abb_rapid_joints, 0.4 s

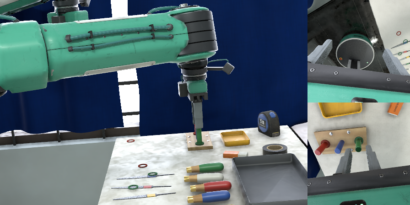R joints 90 29 -102 64 -85 78 -95, 749 -234 75, 1 1 -100, -77 -64 -1, 30. L joints 96 22 -79 92 -84 103 -109, 587 50 275, 0 0 -100, 0 -100 0, 110. Torso joints 601. Camera -387 -956 466, 77 59 -24, 59 -80 -8
T_ROB_R: MoveAbsJ [89.8,28.6,-102.1,63.6,-84.9,78.2,-95.4], vmax, fine, tool0;
T_ROB_R: g_MoveTo 30.5;
T_ROB_L: MoveAbsJ [95.8,22.5,-79.2,92.3,-84.1,102.7,-109.1], vmax, fine, tool0;
T_ROB_L: g_MoveTo 110.0;
Set_torso [601.0];

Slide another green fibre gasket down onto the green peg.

T_ROB_R: MoveAbsJ [94.1,29.2,-100.5,64.7,-83.2,83.2,-95.2], vmax, fine, tool0;
T_ROB_L: MoveAbsJ [95.8,22.5,-79.2,92.2,-84.1,102.7,-109.1], vmax, fine, tool0;
